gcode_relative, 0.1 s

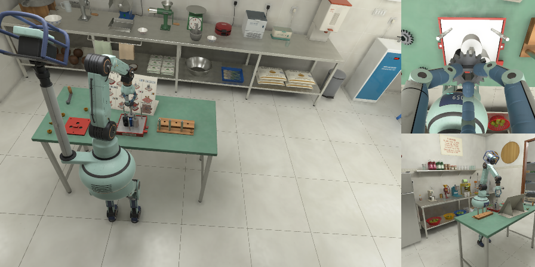R 347 -81 228, 1 2 -100, -54 -84 -2, 20, tips 0 -18 146, 15 9 146, -17 10 146. Base. Camera -1055 -401 1437, 68 -11 -73, -3 -99 11

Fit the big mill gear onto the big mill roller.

G91 G1 X-0.3 Y-1.1 Z0.0 A0.0 B0.0 C0.0 S5.5
